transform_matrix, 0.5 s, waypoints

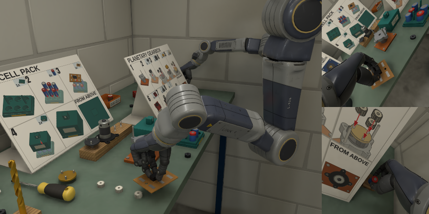R 682 -339 43, -1 8 -100, 99 15 0, 8, tips 15 31 124, 16 63 125, 7 44 67, -9 40 59, -21 40 54. L 306 405 55, 0 0 -100, -97 24 0, 9, tips 15 -35 124, 24 -59 125, 5 -59 125, -10 -43 56, -22 -42 51. Base. Camera -47 860 439, 56 -76 -34, -81 -59 -1
right matrix: -0.154 0.988 -0.014 0.682 0.985 0.154 0.078 -0.339 0.079 -0.001 -0.997 0.043; gripper: 0.008; thumb: 0.015 0.031 0.124; index: 0.016 0.063 0.125; middle: 0.007 0.044 0.067; ring: -0.009 0.040 0.059; little: -0.021 0.040 0.054
left matrix: -0.238 -0.971 0.001 0.306 -0.971 0.238 0.003 0.405 -0.003 0.000 -1.000 0.055; gripper: 0.009; thumb: 0.015 -0.035 0.124; index: 0.024 -0.059 0.125; middle: 0.005 -0.059 0.125; ring: -0.010 -0.043 0.056; little: -0.022 -0.042 0.051
base: 0.000 0.000 0.000

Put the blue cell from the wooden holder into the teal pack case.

right matrix: -0.154 0.988 -0.013 0.682 0.985 0.154 0.078 -0.339 0.079 -0.001 -0.997 0.074; gripper: 0.000; thumb: 0.016 0.044 0.121; index: 0.018 0.051 0.121; middle: 0.007 0.044 0.063; ring: -0.010 0.041 0.057; little: -0.021 0.041 0.051
left matrix: -0.238 -0.971 -0.001 0.306 -0.971 0.238 0.003 0.404 -0.002 0.001 -1.000 0.055; gripper: 0.000; thumb: 0.016 -0.050 0.118; index: 0.023 -0.052 0.122; middle: 0.005 -0.053 0.122; little: -0.021 -0.042 0.050
